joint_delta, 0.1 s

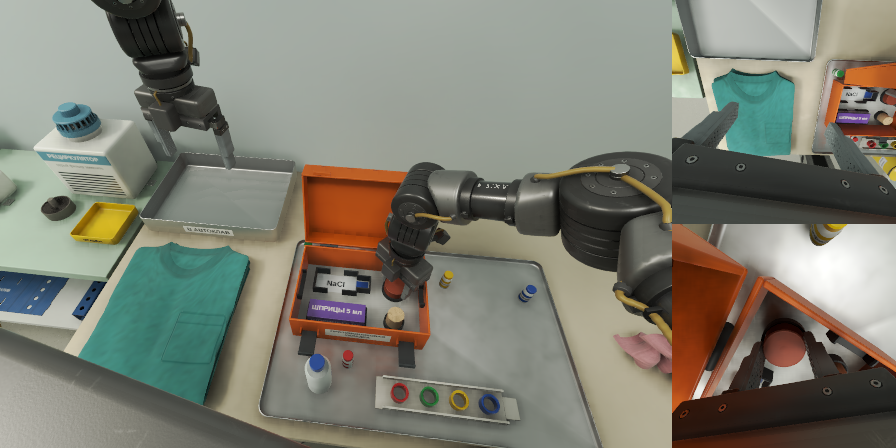R joints 84 -6 -117 71 -63 2 23, 515 6 35, 0 0 -100, -56 -83 -1, 49. L joints -47 134 46 106 -71 24 143, 494 395 321, 0 0 -100, 0 -100 0, 110. Torso joints 776. Base. Camera 124 24 688, 61 19 -77, 30 -95 0

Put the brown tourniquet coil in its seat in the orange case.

R500501500502500499501510 B500500500
